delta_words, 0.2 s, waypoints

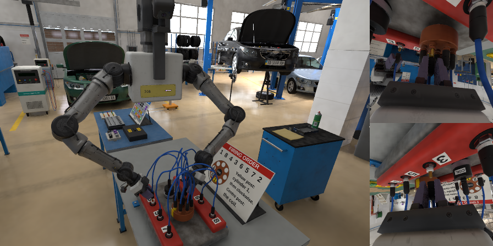R -152 701 783, 64 77 0, 0 0 100, 17. L 38 673 792, -45 77 -46, 71 0 -70, 16. Base. Camera 849, 1 37 93, 100 -4 0

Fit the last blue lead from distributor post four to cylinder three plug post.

R down 10 tipleft 1 close 16 L down 10 close 16 B500500500
